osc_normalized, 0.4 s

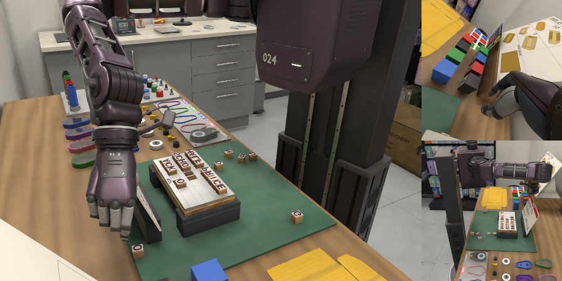R 464 7 152, 2 -9 -100, 52 85 -7, 13, tips 13 22 105, 12 58 106, 5 36 63, -8 34 56, -18 33 50. Base. Camera 610 380 491, -57 -68 -46, -77 64 0

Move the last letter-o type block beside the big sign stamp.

[-0.029, -0.185, -0.250, 0.153, 0.485, 0.157, 0.69, 0.000, 0.000, 0.000, 0.000, 0.000, 0.000, 0.000, 0.000, 0.000, 0.000, 0.000, 0.000, 0.000, 0.000, 0.000, 0.000, 0.000, 0.000]
